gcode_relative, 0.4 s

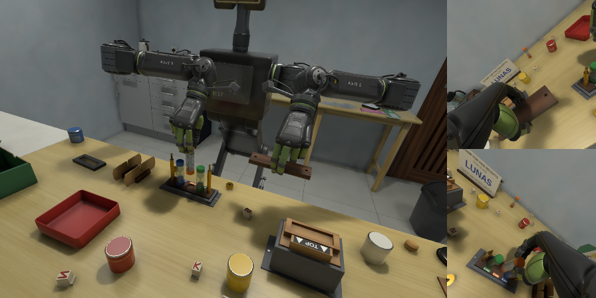R 424 5 164, 0 -1 -100, 100 -2 0, 17, tips 15 28 124, 24 59 126, 6 63 125, -10 41 58, -22 41 52. L 411 258 174, -2 -1 -100, -100 7 2, 38, tips 15 -19 124, 23 -72 125, 6 -72 125, -10 -43 56, -22 -42 51. Base. Camera 913 278 466, -83 -29 -48, -37 93 7

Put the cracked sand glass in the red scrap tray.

T1 G91 G1 X18.8 Y-14.9 Z66.8 A0.0 B0.0 C0.0 S2.5
T2 G91 G1 X0.0 Y0.0 Z0.0 A0.0 B0.0 C0.0 S23.1
T2 M100 (thumb) -1.1 1.0 1.0
